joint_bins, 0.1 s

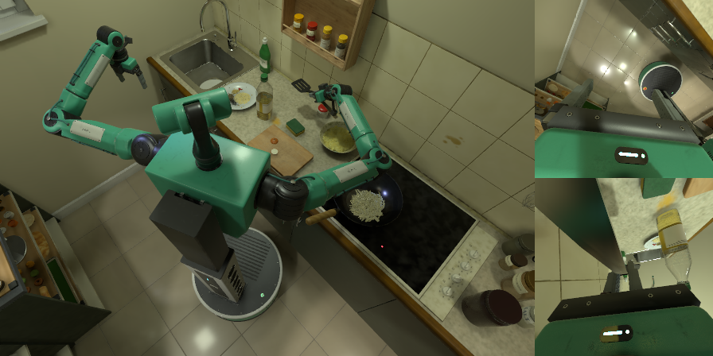R joints 71 39 -70 80 -85 46 -27, 774 -136 1099, 43 66 -62, -84 55 1, 15. L joints -49 84 75 107 94 -116 13, 390 602 1236, 0 0 -100, 0 -100 0, 110. Torso joints 745. Base. Camera -313 -329 2084, 48 19 -86, 38 -93 0

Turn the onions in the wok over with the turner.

128 128 128 129 128 128 129 0 128 128 128 128 128 128 128 255 128 121 112 122
